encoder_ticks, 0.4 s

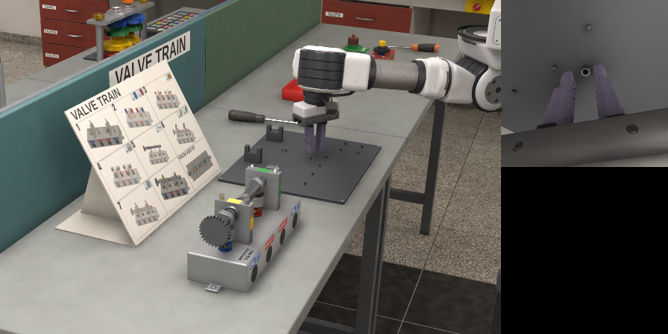R joints -39 98 101 121 -92 -76 -43, 630 -142 901, -1 -1 -100, 60 80 -1, 21. Torso joints 683. Base. Camera 146 1753 1671, 30 -87 -39, -94 -34 3
1601,3163,3197,3419,1000,1182,1556,21,683,0,0,2048

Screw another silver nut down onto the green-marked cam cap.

1605,3145,3219,3415,1027,1193,1542,21,683,0,0,2048
